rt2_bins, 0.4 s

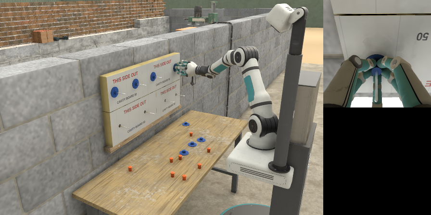R 741 -362 440, 100 -1 0, 0 58 81, 16, tips 0 -16 146, 14 -6 146, 8 13 146, -9 14 146, -16 -5 146. Base. Camera -205 1345 882, 50 -79 -35, -85 -53 -2

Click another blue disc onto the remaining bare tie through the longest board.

0 90 128 127 127 128 127 211 128 121 128 135 126 128 133 133 128 123 133 128 122 126 128 128 128 128
